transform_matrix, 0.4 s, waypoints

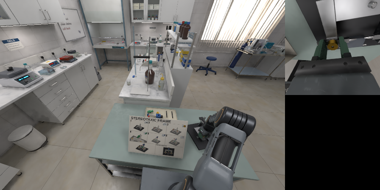R 485 -267 72, 0 -1 -100, 34 -94 0, 37. Base. Camera 25 177 830, 77 10 -63, 13 -99 0
matrix: 0.940 0.340 -0.002 0.485 0.340 -0.940 -0.005 -0.267 -0.004 0.004 -1.000 0.072; gripper: 0.037
base: 0.000 0.000 0.000

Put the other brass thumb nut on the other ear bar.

matrix: 0.732 0.681 0.026 0.501 0.681 -0.732 -0.010 -0.242 0.012 0.025 -1.000 0.104
